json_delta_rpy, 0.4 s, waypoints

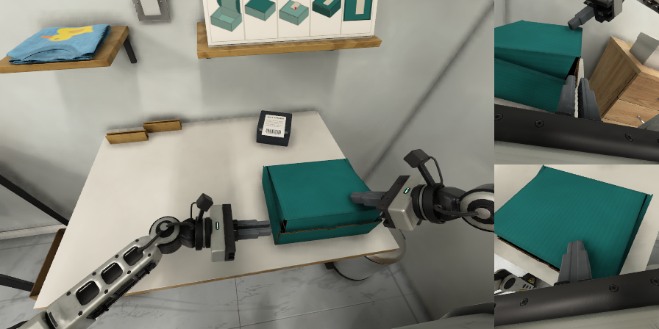R 334 -301 923, 57 41 -72, 58 -81 0, 0. L 304 -77 890, -1 -99 -14, -99 -1 11, 6. Base. Head -8 50. Camera 116 -10 1348, 64 -9 -77, -14 -99 0

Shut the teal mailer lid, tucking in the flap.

{"right": {"position": {"x": -1.9, "y": -0.6, "z": -10.8}, "rotation": {"roll": 0.0, "pitch": 0.1, "yaw": 0.0}, "grip": 0.01}, "left": {"position": {"x": 0.1, "y": -0.1, "z": -0.1}, "grip": 0.07}}
